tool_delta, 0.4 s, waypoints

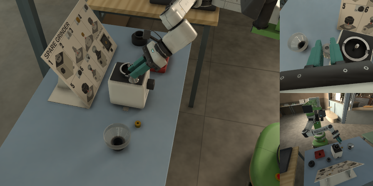R -24 756 764, -77 61 -20, -25 0 97, 20. Camera 981, 0 75 66, 100 0 0

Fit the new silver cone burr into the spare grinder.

R520569487491500507490
